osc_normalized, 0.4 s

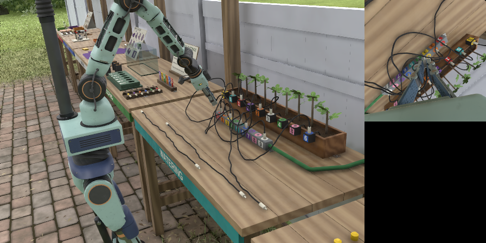R 577 68 1025, 51 19 -84, 28 89 37, 10. Base. Camera -160 -1485 1595, 32 88 -36, 92 -38 -9

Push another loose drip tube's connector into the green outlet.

[0.208, -0.064, -0.115, -0.348, -0.221, 0.189, 1.00, 0.000, 0.000, 0.000]
